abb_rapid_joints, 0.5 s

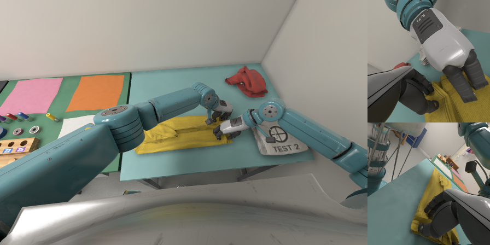R joints 16 51 -34 111 76 -62 -52, 351 -209 19, 1 0 -100, 15 99 0, 28, tips 15 23 124, 21 67 125, 4 67 125. L joints 63 -17 -84 43 71 -42 -23, 445 -210 18, 0 -1 -100, -21 98 -1, 24, tips 15 -25 125, 21 -62 126, 4 -65 125. Torso joints 339. Base. Head -6 60. Camera 123 -7 578, 50 -5 -87, -10 -99 0
T_ROB_R: MoveAbsJ [16.5,51.4,-34.3,110.8,75.7,-62.0,-51.9], vmax, fine, tool0;
T_ROB_R: g_MoveTo 28.4;
T_ROB_R: Set_thumb [15.0,23.5,124.3];
T_ROB_R: Set_index [21.1,67.1,125.5];
T_ROB_R: Set_middle [4.1,66.6,125.1];
T_ROB_L: MoveAbsJ [62.6,-17.5,-84.3,42.6,70.9,-41.9,-23.3], vmax, fine, tool0;
T_ROB_L: g_MoveTo 23.9;
T_ROB_L: Set_thumb [14.5,-25.0,124.7];
T_ROB_L: Set_index [20.8,-62.4,125.8];
T_ROB_L: Set_middle [4.3,-65.4,125.2];
Set_torso [338.9];
Set_base [0.0,0.0,0.0];
Set_head [-6.0,60.1];

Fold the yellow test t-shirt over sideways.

T_ROB_R: MoveAbsJ [17.0,50.4,-34.9,110.1,75.3,-62.4,-51.6], vmax, fine, tool0;
T_ROB_R: g_MoveTo 12.2;
T_ROB_R: Set_thumb [14.8,31.3,124.5];
T_ROB_R: Set_index [21.1,56.9,125.6];
T_ROB_R: Set_middle [4.1,57.3,125.2];
T_ROB_L: MoveAbsJ [62.4,-17.6,-84.2,42.0,71.1,-41.8,-23.9], vmax, fine, tool0;
T_ROB_L: g_MoveTo 3.6;
T_ROB_L: Set_thumb [14.9,-35.2,123.9];
T_ROB_L: Set_index [20.9,-50.0,125.2];
T_ROB_L: Set_middle [4.3,-55.7,125.2];
